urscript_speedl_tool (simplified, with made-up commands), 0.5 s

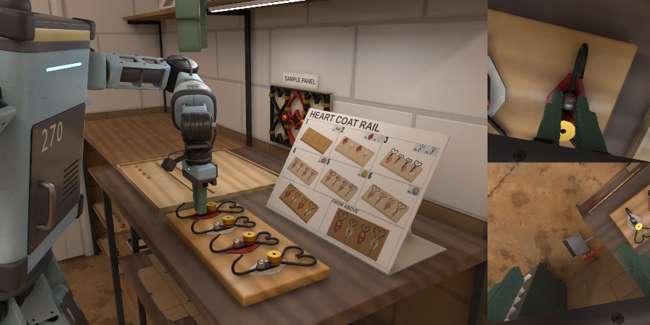R -53 0 467, 0 100 0, -4 0 100, 110. L -117 412 984, 0 100 1, -48 -1 88, 15. Base. Camera 457, 0 29 96, 100 2 0

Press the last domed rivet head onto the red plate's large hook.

right: speedl(in_tool([0.000, 0.000, 0.000, 0.00, 0.00, 0.00]), a=5)
right: rq_move(0)
left: speedl(in_tool([0.000, 0.000, 0.003, 0.00, 0.00, 0.00]), a=5)
left: rq_move(239)
set_base([0.000, 0.000, 0.000])
